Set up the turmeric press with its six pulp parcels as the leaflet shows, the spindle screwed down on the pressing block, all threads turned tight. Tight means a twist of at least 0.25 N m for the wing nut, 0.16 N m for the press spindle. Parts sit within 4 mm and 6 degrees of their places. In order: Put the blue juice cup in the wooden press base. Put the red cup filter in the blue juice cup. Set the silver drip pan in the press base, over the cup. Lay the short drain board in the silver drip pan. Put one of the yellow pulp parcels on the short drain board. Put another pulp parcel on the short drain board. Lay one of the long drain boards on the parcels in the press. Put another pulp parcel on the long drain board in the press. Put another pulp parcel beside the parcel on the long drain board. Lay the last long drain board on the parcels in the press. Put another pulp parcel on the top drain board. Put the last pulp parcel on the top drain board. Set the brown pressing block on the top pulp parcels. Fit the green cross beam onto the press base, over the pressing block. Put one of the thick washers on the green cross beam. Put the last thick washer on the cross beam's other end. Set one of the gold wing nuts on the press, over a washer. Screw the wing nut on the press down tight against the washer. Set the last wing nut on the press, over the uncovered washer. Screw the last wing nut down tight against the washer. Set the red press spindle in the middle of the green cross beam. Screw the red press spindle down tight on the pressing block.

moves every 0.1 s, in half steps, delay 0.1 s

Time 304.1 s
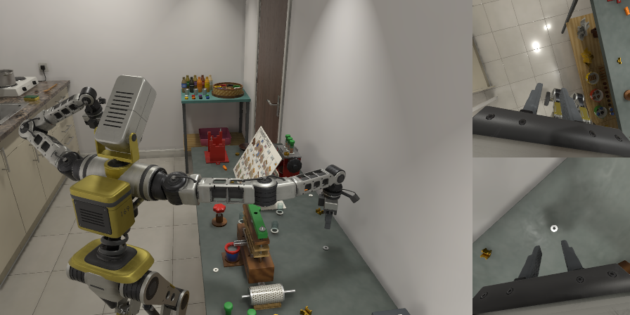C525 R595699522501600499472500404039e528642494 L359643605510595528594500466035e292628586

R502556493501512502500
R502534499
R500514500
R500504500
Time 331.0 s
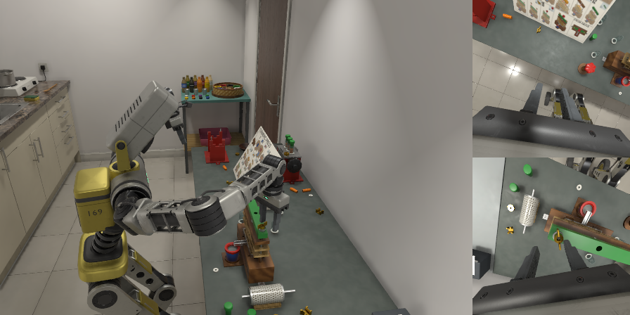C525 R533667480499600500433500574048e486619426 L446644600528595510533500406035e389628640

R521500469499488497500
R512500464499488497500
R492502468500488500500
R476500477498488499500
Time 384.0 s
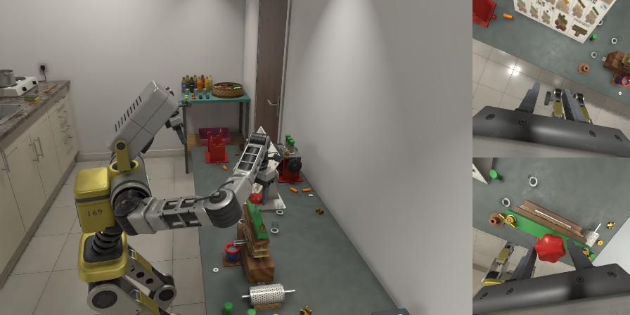C525 R522659506500600500574500432060e495624442 L446643599528596510533500406044e389628640

R500500500500500500495
hold
hold
R501500498500508500495
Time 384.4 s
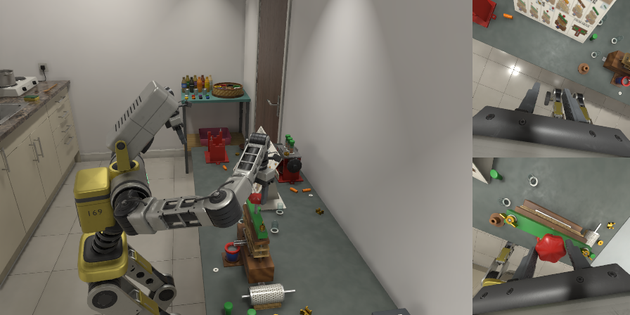C525 R522659506500600500574500432055e495624442 L446643599528596510533500406044e389628640

R501500498500546500500e495488496
R501500498500588500500
R503500499500608500500
R503500499500612500500
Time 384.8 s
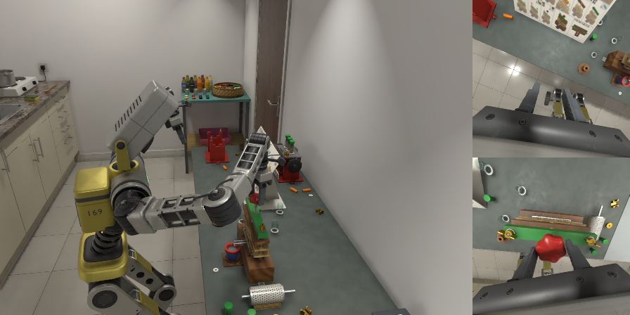C525 R522659506500600500528500404055e495622442 L446643600528595510533500406044e389628640

R503500499500612500500e493486495
R503500497500610500500
R501500496501610498500
R501500496501612498500
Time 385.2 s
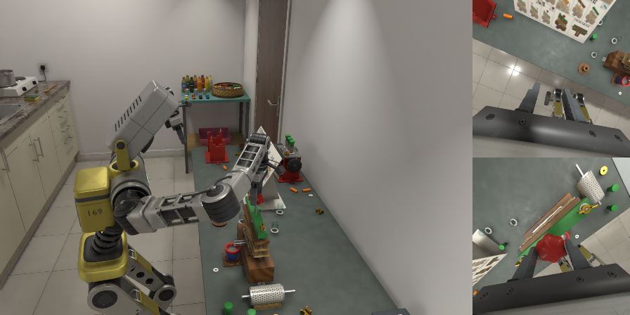C525 R522659506500600500457500410055e494620442 L446643600528596510533500406044e389628640

R501500496500612500500e492484497
R502500494500612500500
R502500494498612499500
R500500494498610499500
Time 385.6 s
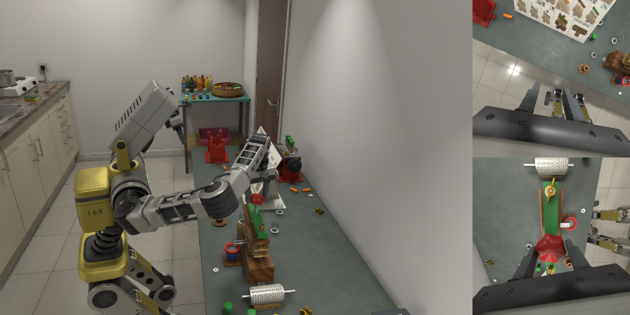C525 R522659506500600500401500483055e492617442 L446643600528596510533500406044e389628640

R500500494498610499500e490482499
R500500494498612499500
R500500494498612499500
R498500495498610499500
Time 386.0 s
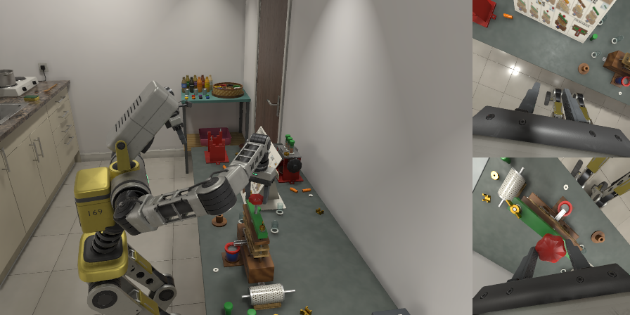C525 R523659506500600501415500553055e491614442 L446643600528596510533500406044e389628640

R498500495498610499500e489480501
R498500495499612502500
R498500495499612502500
R497500497499610502500e488478504
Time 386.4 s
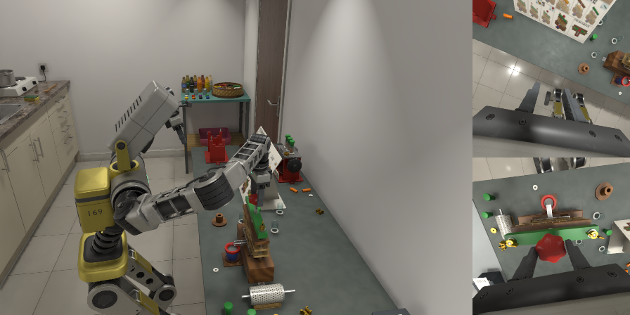C525 R523659506500600500483500599055e489611442 L446643600528596510533500406044e389628640

R497500497499610502500
R497500497499610502500
R497500497499612502500
R496500499500612500500
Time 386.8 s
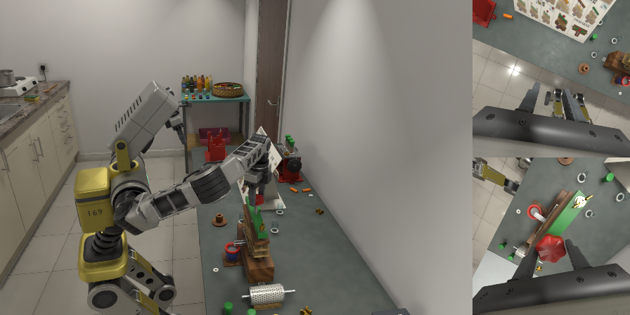C525 R523660506500600500561500579055e487607443 L446643599528596510533500406044e389628640

R498500499500610500500e487476508
R498500499500610500500
R498500499500610500500
R498500499500602500500
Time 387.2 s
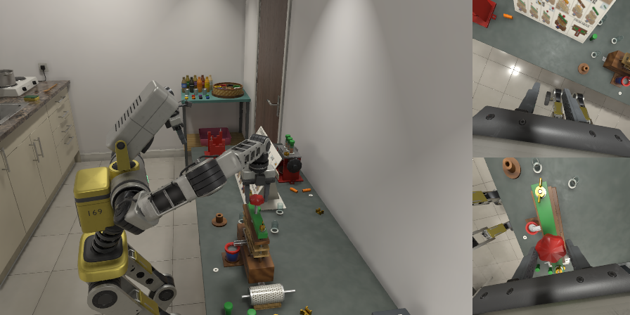C525 R522660506500600500600500496055e484601445 L446643599528596510533500406044e389628640

R500500500500564500500
hold
hold
hold
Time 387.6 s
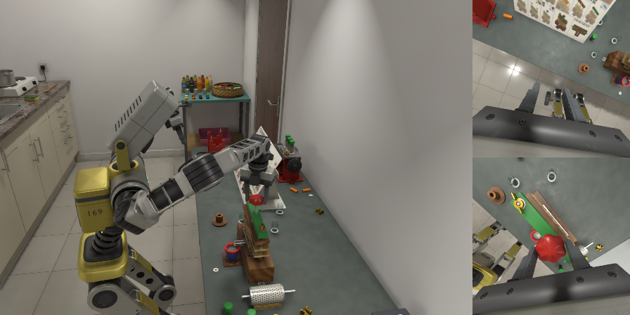C525 R522660506500600500595500469055e483600446 L446643599528596510533500406044e389628640

R500500500500500500512
hold
hold
hold
R500500500500476500500
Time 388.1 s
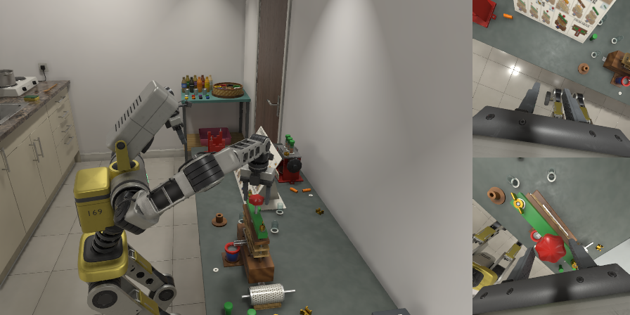C525 R522660506500600500595500468067e483600446 L446643599528596510533500406044e389628640

R500500500500436500500
R500500500500408500500e509516493
R501500498500398500500
R500500500500398500500
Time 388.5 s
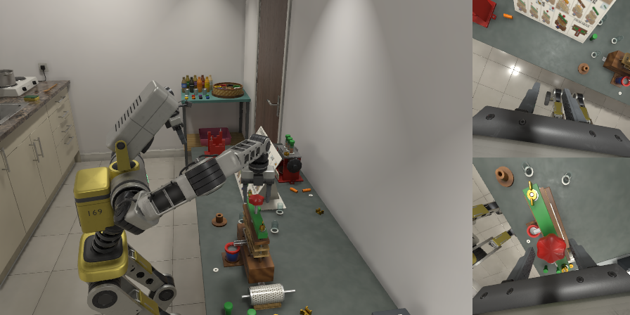C525 R522660506500600500600500510067e484602444 L446643599528596510533500406044e389628640

R500500500500398500500
R500500500500398500500
R500500500500398500500e510514497
R500502500500398500500
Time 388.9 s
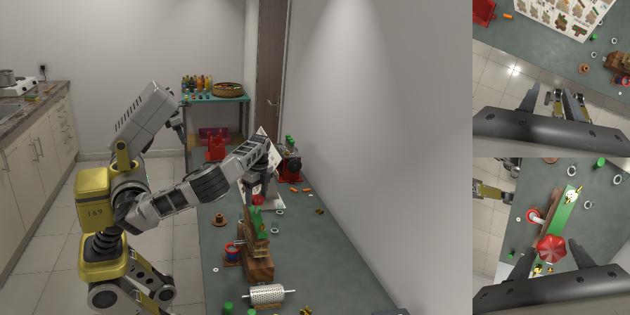C525 R522660506500600500563500577067e487607443 L446643599528595510533500406044e389628640

R500500500500398500500
R500500500500398500500
R500500500500398500500
R500500500500398500500e505510498
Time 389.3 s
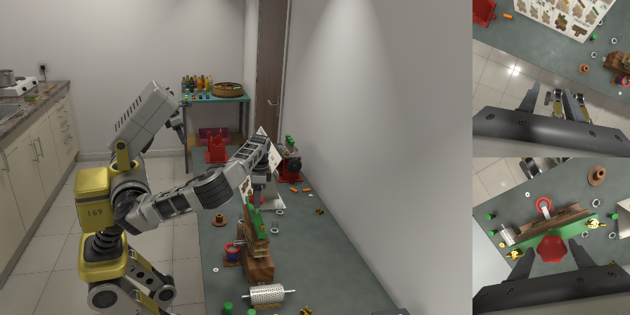C525 R522660506500600500481500598067e490612442 L446643599528596510533500406044e389628640

R501500498500398500500
R500500500500398500500
R500502500500398500500
R500500500500398500500
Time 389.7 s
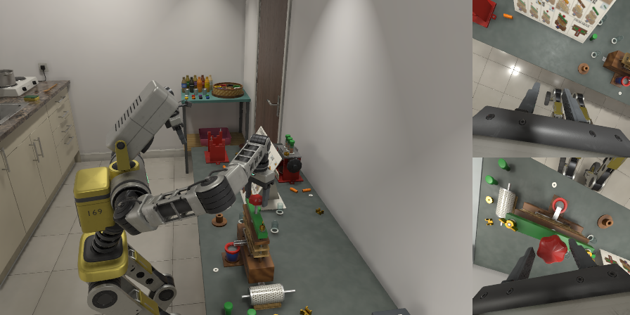C525 R522660506500600500423500564067e491614441 L446643599528595510533500406044e389628640

R500500500500398500500e504510499
R500500500500398500500
R500500500500398500500
R500500500500398500500
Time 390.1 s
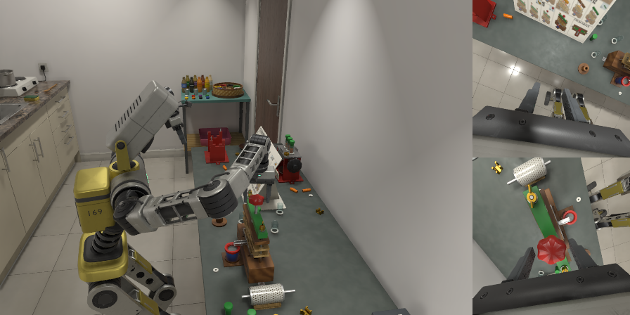C525 R522660506500600500402500481067e493617441 L446643599528596510533500406044e389628640

R500500500500398500500e504512499
R499500502500398500500
R500500500500398500500
R500500500500398500500e503508499
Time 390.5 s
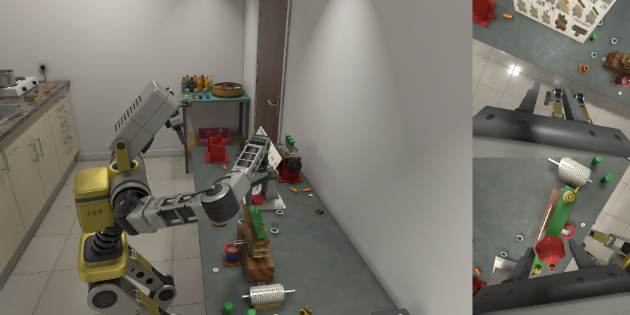C525 R522660506500600500436500423067e494620441 L446643599528596510533500406044e389628640

R500500500500398500500
R500500500500398500500
R500500500500398500500
R500500500500398500500e502506501
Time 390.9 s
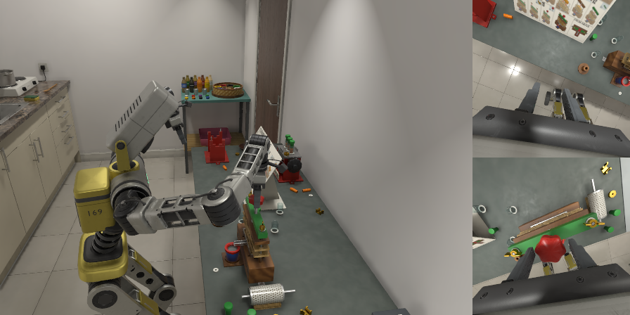C525 R522660506500600500518500402067e495623441 L446643599528596510533500406044e389628640

R500500500500398500500
R500500500500422500500
R500500500500464500500
hold
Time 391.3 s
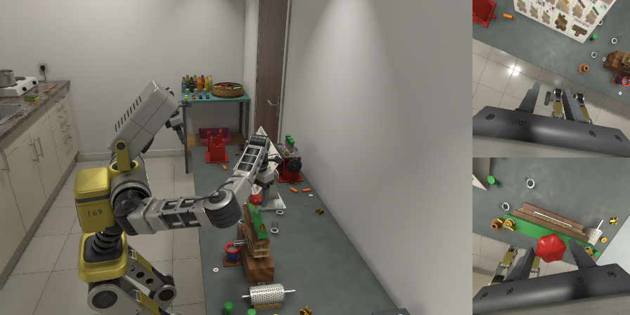C525 R522660506500600500571500430067e495624441 L446643599528596510533500406044e389628640

R500500500
R500500500498500499495
hold
R500500500500500500495
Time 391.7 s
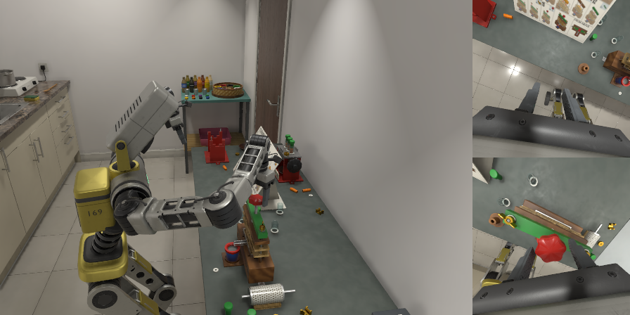C525 R522660506500600500574500433062e495624442 L446643599528596510533500406044e389628640

hold
R500500500500500500495
hold
hold
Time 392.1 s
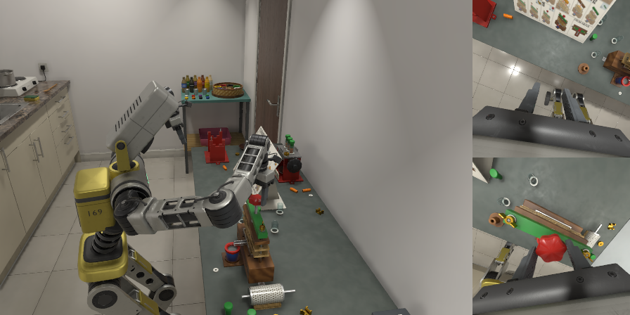C525 R522660506500600500574500433055e495624442 L446643599528596510533500406044e389628640

hold
R501500498500526500495
R501502498500570500500
R501502498500600500500
R503502499500610500500e494484498
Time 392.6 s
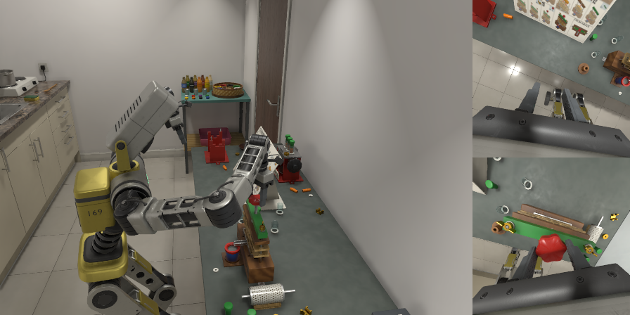C525 R522660506500600500556500417055e495624442 L446643600528596510533500406044e389628640

R503502499500610500500
R503502497500610500500
R501502496500610500500
R501502496500612500500e492486497
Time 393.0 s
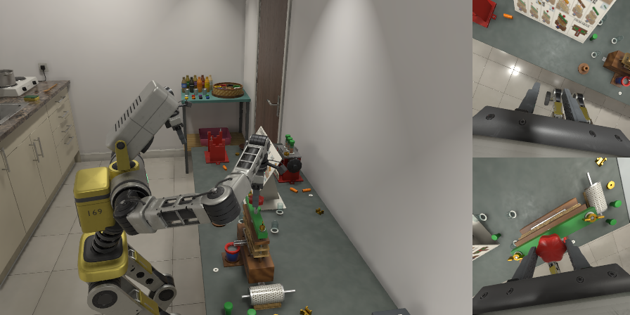C525 R522660506500600500467500406055e494621441 L446643600528595510533500406044e389628640

R501502496500612500500
R501502496500610500500
R502502494500610500500
R502502494500612500500e492482497
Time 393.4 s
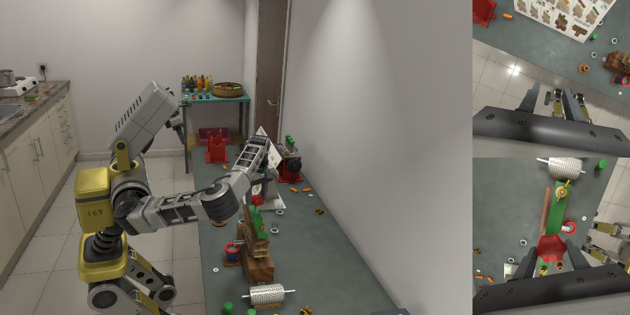C525 R522660506500600500408500461055e493618441 L446643600528596510533500406044e389628640

R500502494498612499500
R500502494498610499500
R500502494498610499500
R498502495497612501500
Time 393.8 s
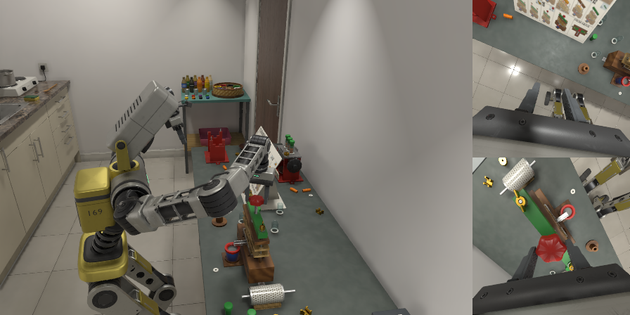C525 R522660506500600501406500533055e492615441 L446643600528596510533500406044e389628640

R498502495497612501500e490480503
R498502495497610501500
R498502495499610502500
R498502495499610502500
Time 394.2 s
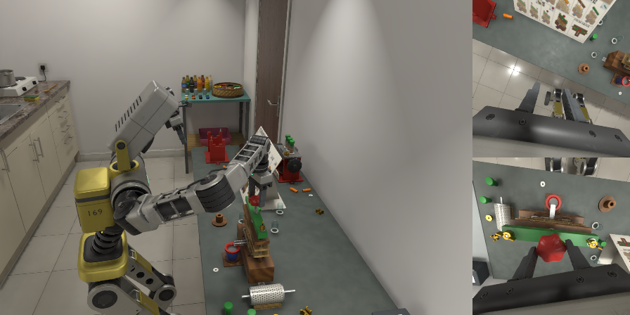C525 R523661506501600500472500596055e490611442 L446643600528596510533500406044e389628640

R497502497499610502500e488478504
R497502497499610502500
R497502497499610502500
R497502497499610502500
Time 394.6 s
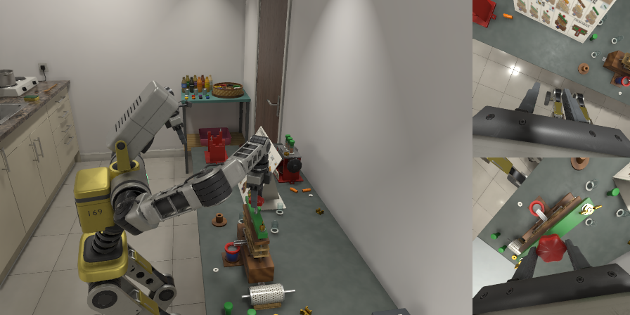C525 R523661506501600500552500585055e487607443 L446643599528596510533500406044e389628640

R496502499500610500500
R498502499500612500500e487476508
R498502499500612500500
R498502499500610500500
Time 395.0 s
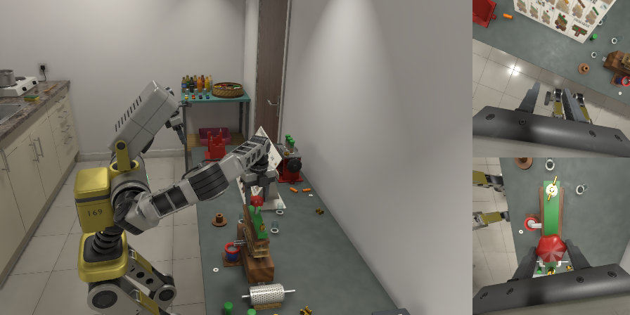C525 R522661506500600500596500528055e485604444 L446643599528596510533500406044e389628640

R500502500500584500500
R500500500500540500500
hold
hold
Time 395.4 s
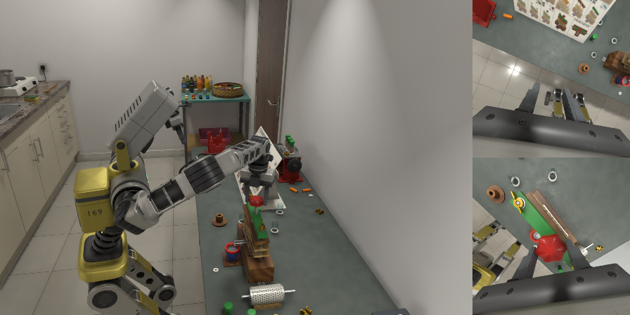C525 R522661506500600500595500469055e483600445 L446643599528596510533500406044e389628640

R500500500500500500512
hold
hold
hold
